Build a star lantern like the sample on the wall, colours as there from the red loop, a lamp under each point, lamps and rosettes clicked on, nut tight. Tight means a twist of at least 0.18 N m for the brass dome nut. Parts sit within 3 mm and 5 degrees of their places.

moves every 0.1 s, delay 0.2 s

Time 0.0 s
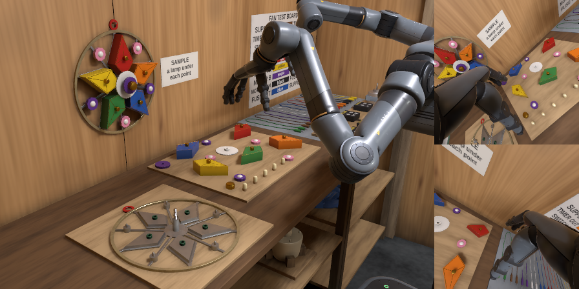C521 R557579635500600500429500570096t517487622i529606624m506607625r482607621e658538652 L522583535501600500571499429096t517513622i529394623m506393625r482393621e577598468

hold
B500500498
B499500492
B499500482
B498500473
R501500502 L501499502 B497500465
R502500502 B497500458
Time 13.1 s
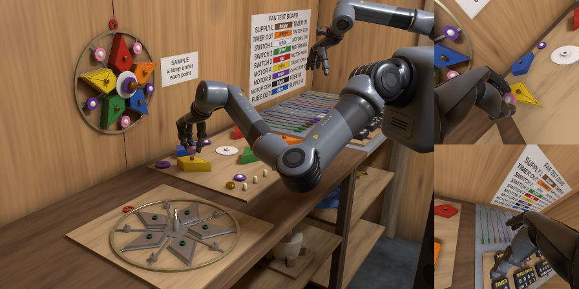C521 R593579640500600500469500595096t517487622i529606623m506607625r482607621e691538609 L479624552500600500567500426029t517477624i525433625m506431624r487458556e546602465

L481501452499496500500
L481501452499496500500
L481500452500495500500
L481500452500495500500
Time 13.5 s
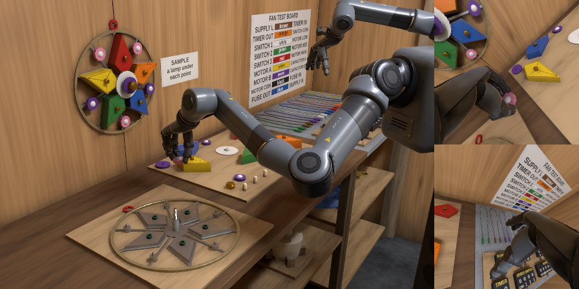C521 R594579640500600500469500595096t517487622i529606623m506607625r482607621e691538609 L470624531500600500572500430029t517477624i525433625m506431624r487458556e551602458

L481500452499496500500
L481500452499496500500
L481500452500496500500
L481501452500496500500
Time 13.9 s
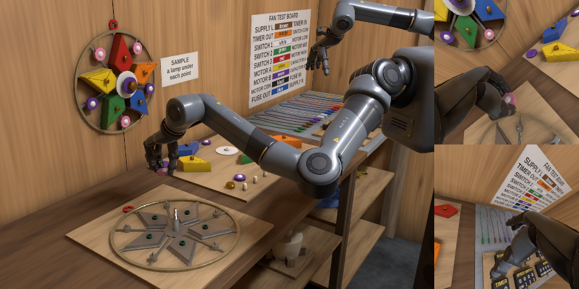C521 R594579640500600500469500595096t517487622i529606623m506607625r482607621e691538609 L460624510501600500576500435029t517477624i525433625m506431624r487458556e554600454

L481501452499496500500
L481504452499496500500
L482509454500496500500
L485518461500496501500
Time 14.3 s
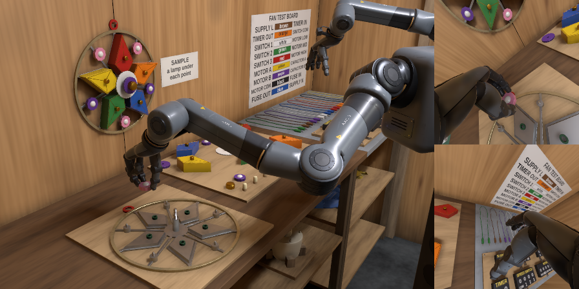C521 R593579640500600500469500595096t517487622i529606623m506607625r482607621e691538609 L451624490501600500580499440029t517477624i525433625m506431624r487458556e553596452

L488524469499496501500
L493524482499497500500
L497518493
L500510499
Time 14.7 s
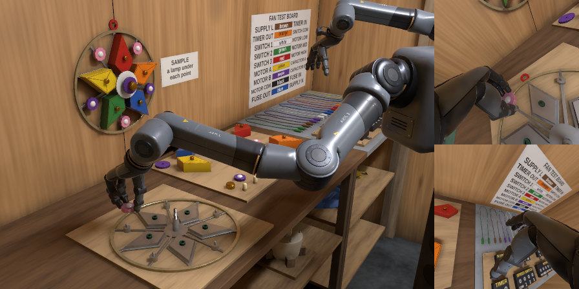C521 R593579640500600500469500595096t517487622i529606623m506607625r482607621e691538609 L444631472501600500583499445029t517477624i525433625m506431624r487458556e550594453

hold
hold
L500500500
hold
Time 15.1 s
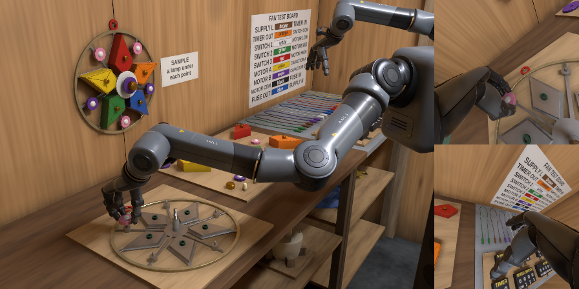C521 R593579640500600500469500595096t517487622i529606623m506607625r482607621e691538609 L443636471501600500584499445029t517477624i525433625m506431624r487458556e550595454

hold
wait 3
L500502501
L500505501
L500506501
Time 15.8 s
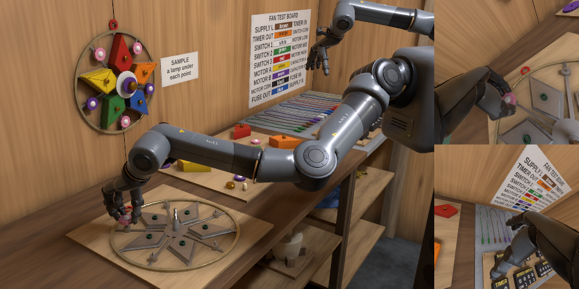C521 R593579640500600500469500595096t517487622i529606623m506607625r482607621e691538609 L443636471501600500584499446029t517477624i525433625m506431624r487458556e550595454

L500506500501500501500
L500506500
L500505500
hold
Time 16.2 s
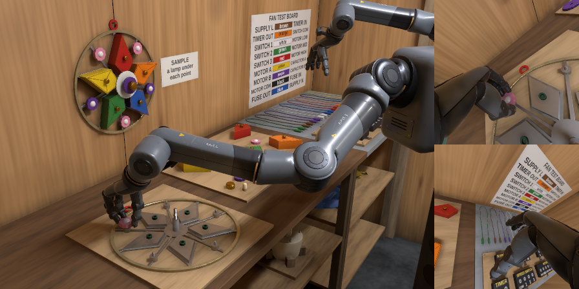C521 R593579640500600500469500595096t517487622i529606623m506607625r482607621e691538609 L443639471500600500584500446029t517477624i525433625m506431624r487458556e550596455

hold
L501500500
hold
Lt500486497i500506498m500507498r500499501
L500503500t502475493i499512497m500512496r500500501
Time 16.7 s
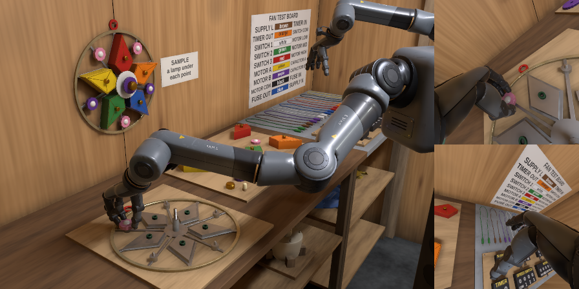C521 R593579640500600500469500595096t517487622i529606623m506607625r482607621e691538609 L443640471500600501584500445029t517477624i525433625m506431624r487458556e550597455

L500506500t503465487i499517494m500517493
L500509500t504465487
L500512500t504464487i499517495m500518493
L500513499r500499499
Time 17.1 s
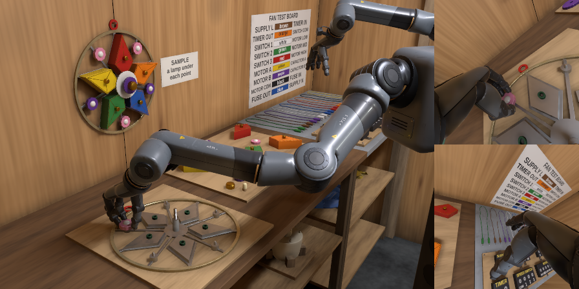C521 R594579640500600500469500595096t517487622i529606623m506607625r482607621e691538609 L443640471500600501584501445027t516477623i525434624m506432624r486458557e550597455

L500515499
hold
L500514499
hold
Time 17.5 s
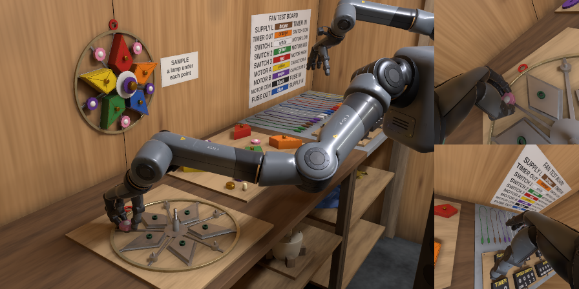C521 R594579640500600500469500595096t517487622i529606623m506607625r482607621e691538609 L443641471498600500584502445026t516476623i525435624m506432624r486457557e550598455

hold
L500507499
L500500499t503472491i499513496m500513495
L500499499t501490498i500505499m500505499
L500498499t500501500i500499500m500500499
Lt500501500i500499500m500499500
